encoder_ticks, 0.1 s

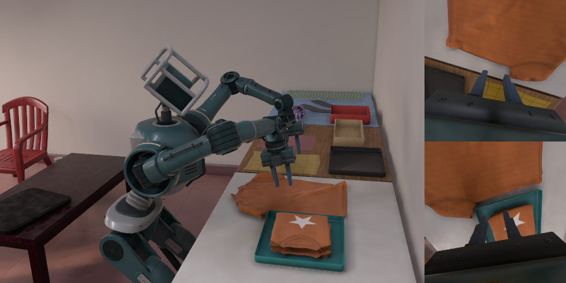R joints 120 16 -106 98 -74 78 -13, 451 -14 135, 21 0 -98, 98 0 21, 35. L joints -31 124 35 110 110 -70 -52, 451 314 134, 20 -1 -98, -98 0 -20, 35. Torso joints 217. Base. Camera 626 -1529 781, -26 92 -31, 97 26 -3
3414,2232,845,3161,1209,2932,1902,35,1693,3464,2450,3295,3302,1249,1458,35,217,0,0,2048

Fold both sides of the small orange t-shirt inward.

3421,2257,859,3213,1241,2947,1925,35,1730,3433,2435,3333,3316,1204,1462,35,217,0,0,2048
